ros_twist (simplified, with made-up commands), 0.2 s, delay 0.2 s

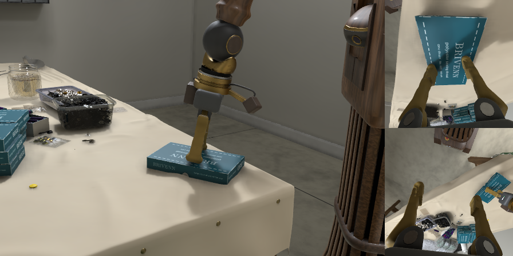R 430 0 236, 0 0 -100, 0 100 0, 100. L 462 260 40, 18 0 -98, -1 100 0, 55. Camera 360 976 310, 15 -94 -30, -99 -17 3

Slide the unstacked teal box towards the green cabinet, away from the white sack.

right_twist: {linear: {x: 0.000, y: 0.000, z: 0.000}, angular: {x: 0.00, y: 0.00, z: 0.00}}
right_gripper: {position: 0.100}
left_twist: {linear: {x: 0.000, y: 0.000, z: 0.000}, angular: {x: 0.00, y: 0.00, z: 0.00}}
left_gripper: {position: 0.055}
